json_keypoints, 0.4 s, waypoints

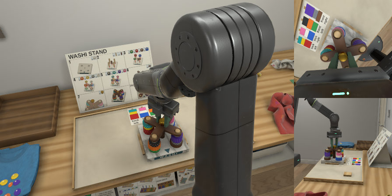R 504 8 137, 0 0 -100, -82 -58 0, 29. Base. Camera 19 176 741, 72 -16 -68, -25 -97 -3
{"arm": {"points": [503.8, 7.4, 257.2, 523.5, 21.7, 137.2, 483.7, -6.3, 137.2]}, "base": [0.0, 0.0, 0.000]}

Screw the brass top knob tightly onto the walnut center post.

{"arm": {"points": [504.5, 7.5, 256.7, 523.3, 13.4, 136.7, 485.5, 2.2, 136.7]}, "base": [0.0, 0.1, 0.000]}
